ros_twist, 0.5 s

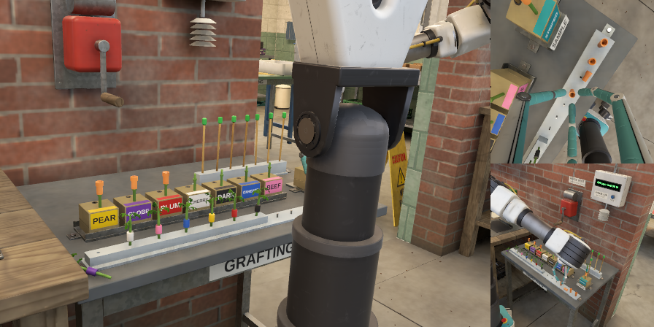R 382 -289 48, 0 0 -100, -99 -12 0, 29, tips 0 -21 200, 18 10 200, -18 10 200. Camera -446 414 401, 83 -49 -27, -50 -86 5

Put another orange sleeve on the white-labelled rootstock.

twist: {linear: {x: 0.001, y: -0.001, z: -0.048}, angular: {x: 0.00, y: 0.00, z: 0.00}}
gripper: {position: 0.009}
thumb: {thumb_x: 0.000, thumb_y: 0.022, thumb_z: 0.000}
index: {index_x: -0.019, index_y: -0.011, index_z: 0.000}
middle: {middle_x: 0.015, middle_y: -0.009, middle_z: 0.000}
